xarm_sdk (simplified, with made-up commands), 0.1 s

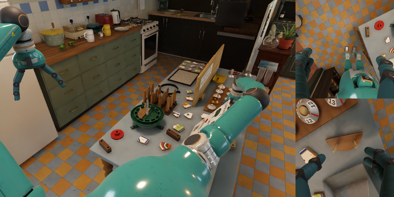R 293 -761 93, 1 0 -100, -100 -6 -1, 80, tips 0 -49 146, 12 48 147, -12 47 146. L 486 168 454, 0 0 -100, 0 -100 0, 126, tips 0 75 145, 12 -74 147, -12 -74 147. Base. Camera -195 126 803, 70 -43 -57, -51 -86 1
right.set_servo_cartesian([292.7, -760.7, 92.9, -179.6, 0.1, -86.7])
right.set_gripper_position(536)
right.move_thumb(0.0, -49.0, 145.7)
right.move_index(11.5, 48.0, 147.0)
right.move_middle(-11.5, 47.3, 146.2)
left.set_servo_cartesian([485.6, 167.7, 454.0, 180.0, -0.1, 0.0])
left.set_gripper_position(850)
left.move_thumb(0.0, 75.1, 145.4)
left.move_index(11.5, -74.1, 146.5)
left.move_middle(-11.5, -74.1, 146.5)
base.move(0.0, 0.0, 0.0)

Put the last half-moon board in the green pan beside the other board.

right.set_servo_cartesian([292.7, -760.3, 93.1, -179.5, 0.0, -86.7])
right.set_gripper_position(539)
right.move_thumb(0.0, -49.2, 145.7)
right.move_index(11.5, 48.4, 147.0)
right.move_middle(-11.5, 47.6, 146.2)
left.set_servo_cartesian([485.5, 167.9, 454.1, 180.0, -0.1, 0.0])
base.move(0.0, 0.1, 0.0)
